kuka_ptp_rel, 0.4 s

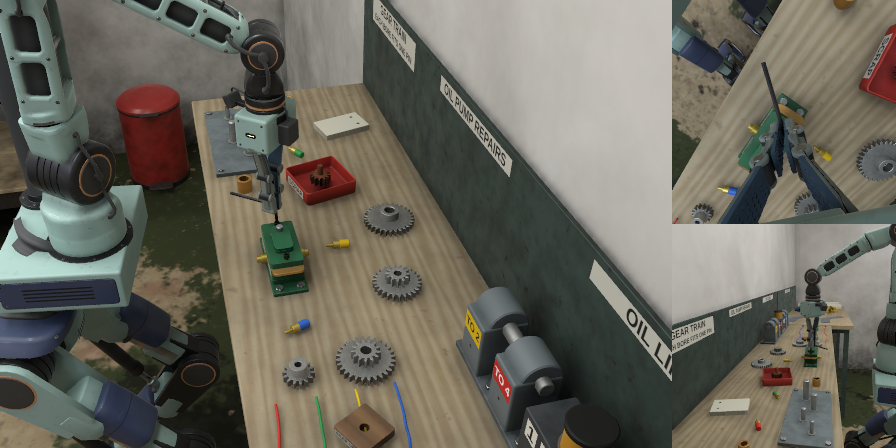R joints -57 -7 -57 125 -6 59 -145, 357 -20 104, 0 0 -100, 52 85 0, 4. Torso joints 252. Base. Camera 387 -1051 814, 6 80 -60, 100 -8 0

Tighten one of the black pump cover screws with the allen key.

PTP_REL {A1 -0.07, A2 0.41, A3 -0.30, A4 0.41, A5 0.35, A6 -0.68, A7 -2.12}
GRIP(0.0)
